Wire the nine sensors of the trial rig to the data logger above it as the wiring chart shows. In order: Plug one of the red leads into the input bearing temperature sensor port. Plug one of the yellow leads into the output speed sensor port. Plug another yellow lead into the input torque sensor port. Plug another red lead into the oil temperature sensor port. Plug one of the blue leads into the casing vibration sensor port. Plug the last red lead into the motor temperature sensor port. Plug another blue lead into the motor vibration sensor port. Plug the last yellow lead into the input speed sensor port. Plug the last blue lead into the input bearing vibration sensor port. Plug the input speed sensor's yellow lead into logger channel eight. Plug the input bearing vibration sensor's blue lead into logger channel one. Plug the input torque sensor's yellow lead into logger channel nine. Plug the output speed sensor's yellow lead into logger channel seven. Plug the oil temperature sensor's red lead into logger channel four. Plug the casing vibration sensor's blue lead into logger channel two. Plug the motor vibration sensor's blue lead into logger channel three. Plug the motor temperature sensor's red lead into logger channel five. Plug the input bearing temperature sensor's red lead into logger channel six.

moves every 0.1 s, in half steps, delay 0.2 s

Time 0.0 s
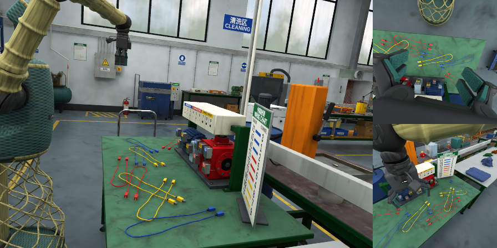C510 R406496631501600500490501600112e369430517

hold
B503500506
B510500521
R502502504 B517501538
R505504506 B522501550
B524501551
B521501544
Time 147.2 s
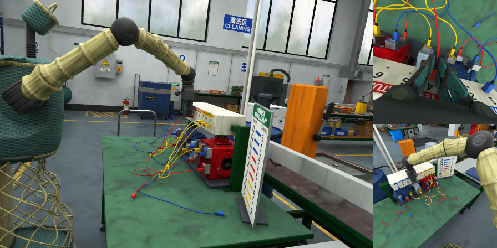C510 R506556634509600503470500595013e429462544

R503500501e502502495
R498500501500500500500
R497500499
hold
hold
R498500501500500500523
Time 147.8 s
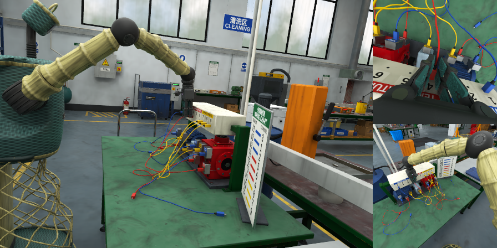C510 R506556634509600503470500595013e429462543

hold
hold
hold
R495494498
R487482495
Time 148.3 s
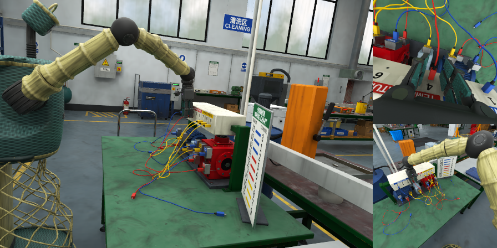C510 R505556634509600503470500595036e429462543

R469470482
R449464460500502500500
R439476430500504500500e461458425
R437504402500504500500e462468403
R442528386501506502500e463478398
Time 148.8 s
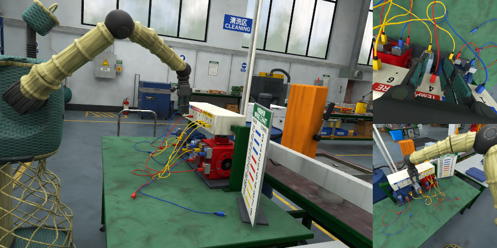C510 R494550622510599503472500596036e422454533

R448540381499506503500e464486399
R461544379498506501500e471496403
R478548377498506501500e475506408
R499552376499508503500e483516415
R515554377499508503500e490526420
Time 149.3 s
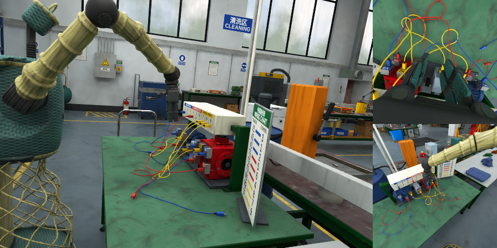C510 R484562590510599503477500597036e413451506

R528554380498508501500e495532427
R533554381497508499500e497536430
R536552382499508498500
R538552381500510500500
R537554380498510501500e495540440
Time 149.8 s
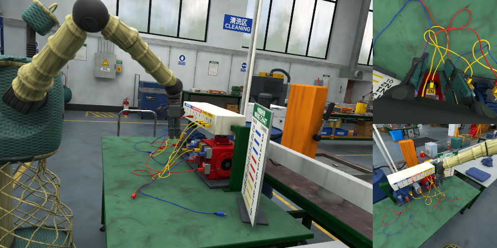C510 R492575560510599502484499599036e412460485

R535554380497508499500e495544440
R535554380499508498500e494546443
R536554382499508498500e496546446
R544552385497508499500e502548454
R555552389497508499500e510552466
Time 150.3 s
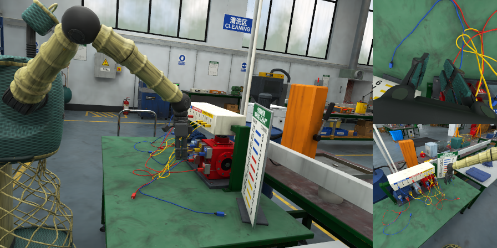C510 R502590528510600502492499600036e411473468

R567552396499508498500e521556479
R581548407499506498500e532558493
R592546415499506498500e544560508
R598550423499506498500e553568518
R589556436499506498500e553570523
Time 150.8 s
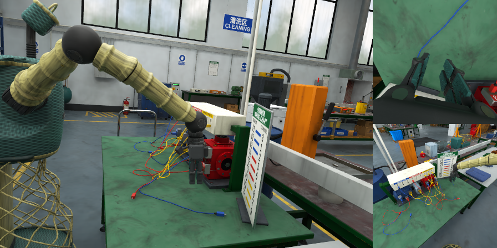C510 R522604501509600501498499600036e418489464

R570564452498504496500e550566525
R547560473498502496500e535550521
R520544490e522532514
R505524502e510514506
Re503504501
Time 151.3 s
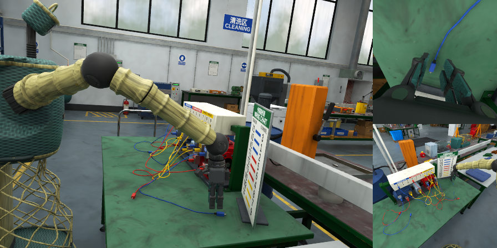C510 R538620489509600500502499600036e429504469

hold
R499498503
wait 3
R499496503
hold
hold
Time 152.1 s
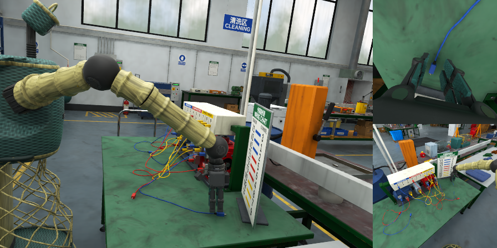C510 R538621489510599500501500600036e429505469

hold
R500512500500502500500
R500526500500504500500
R500530500498504501500
R500522500
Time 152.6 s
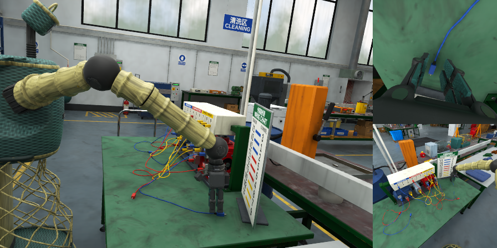C510 R538623489510599500503500600036e430506470

R498510501
hold
hold
R501498502500500500464
hold
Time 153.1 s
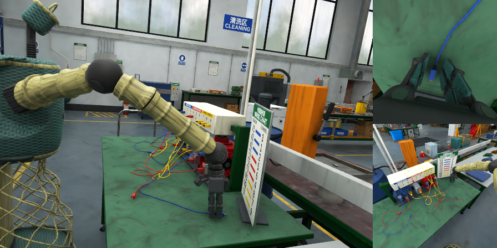C510 R538626489510600499504500600036e431507471

hold
R498500501
hold
hold
R498484501
R496466502
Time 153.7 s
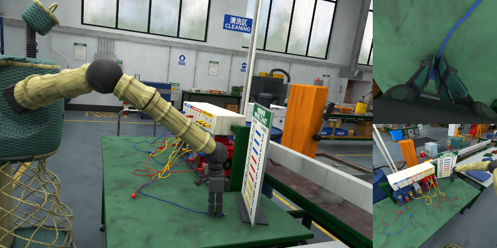C510 R538627489510600499504500600013e431507471

R483442511e474464484
R463426520500498500500e460448473
R432428533500496500500e446434466
R404442545e439430465
R388458553499496503500e437434466
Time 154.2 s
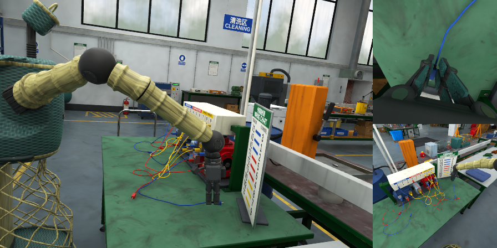C510 R527611494511599500502500600013e423496465

R386464558501494502500
R388468562501494502500
R392468566500494504500e450446489
R405464580500494504500e465450506
R421460594499494503500e479448521
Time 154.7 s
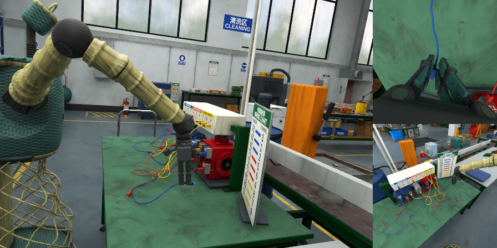C510 R498602510511599500497500600013e407479459

R438458606499494503500e493448537
R451458615501494502500e507452550
R459458620501492502500e512456556
R463456620501492502500e514458560
R465456620501492502500e514462565
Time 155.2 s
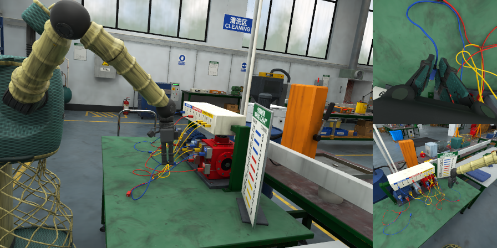C510 R483590539511599500491501600013e405465470

R463456620503492501500e513462567
R463458620503494501500e513464567
R466456621501494502500e513466572
R466458621501492502500e511470573
R464458622501492502500e511472573
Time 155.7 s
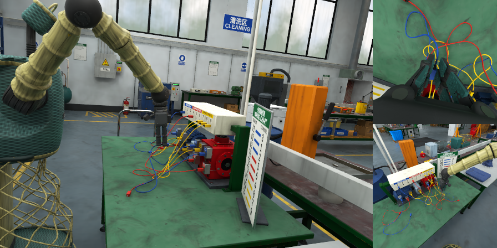C510 R473578571511599501484501599013e408454489

R463458620503492501500e509472573
R466458621503492501500e508474576
R476458623503494501500e512482579
R490458625500494500500e516490583
R510462624500494500500
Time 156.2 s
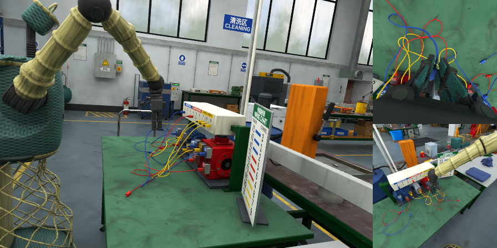C510 R465568599510599502479500598013e410446510

R526464621503494501500
R542466618503494501500e534518584
R553468614502494499500e537526584
R561472611502494499500e536532587
R562476608502496499500e532534589
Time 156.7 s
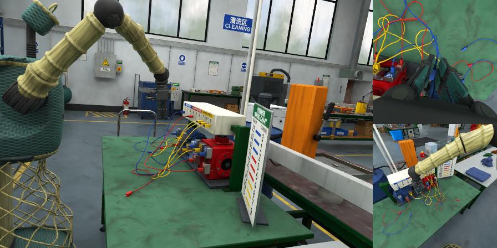C510 R474557635509600502473501596013e417449535

R564486591502496499500e532538580
R565496569e530540566
R552506539e525534541
R536508518501500497500e515522522
R516504506
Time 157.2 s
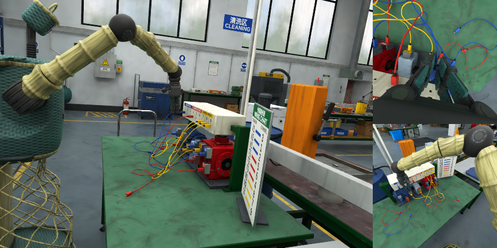C510 R489556654509600503470500595013e425459554

hold
R500500500
hold
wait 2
R499500498
hold
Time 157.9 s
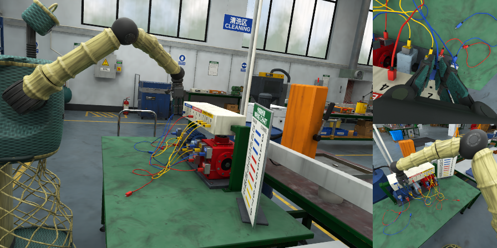C510 R491556654510599503470500595013e426460555

hold
R500500500
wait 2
R501500502
R504498505
R506498508
R507498510
